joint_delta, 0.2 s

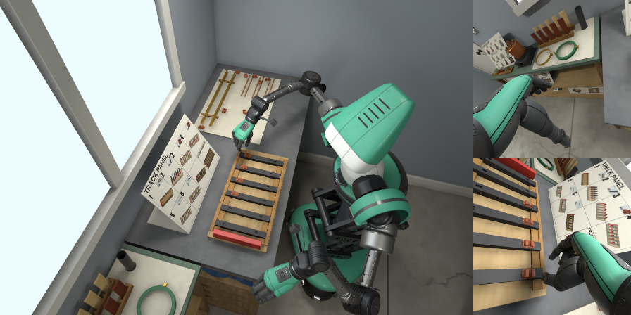R joints 93 84 -67 120 94 -61 -1, 505 -268 901, 3 1 -100, 80 60 3, 16, tips 15 25 125, 15 69 125, 6 43 74, -10 40 66, -21 39 59. L joints 65 56 -1 111 56 -113 25, 515 386 1026, 1 -1 -100, -99 -17 -1, 96, tips 15 12 123, 21 -106 124, 4 -106 125, -13 -107 122, -28 -104 102. Torso joints 135. Base. Camera 662 646 2046, -8 -60 -80, -99 14 0

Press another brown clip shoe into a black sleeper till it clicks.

R481619507516520521497499t500500500i500500500m500500499r500500500l500500499 B500500500
